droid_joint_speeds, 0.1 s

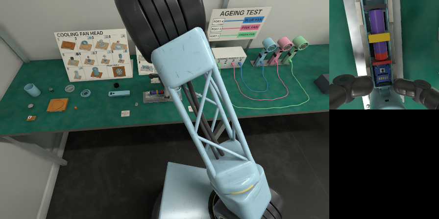R joints -56 39 -33 111 36 32 -7, 630 313 56, 13 3 -99, 98 12 14, 25, tips 0 -26 158, 30 120 160, 0 22 160, -30 121 160. Torso joints 458. Camera 9 216 796, 54 10 -83, 18 -98 0

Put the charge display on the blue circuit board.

[0.09, -0.19, 0.16, 0.12, -0.11, -0.18, -0.45, 0.85, 0.000, -0.004, 0.009, 0.000, 0.065, -0.049, 0.000, 0.010, 0.016, 0.000, 0.065, -0.050, 0.000]
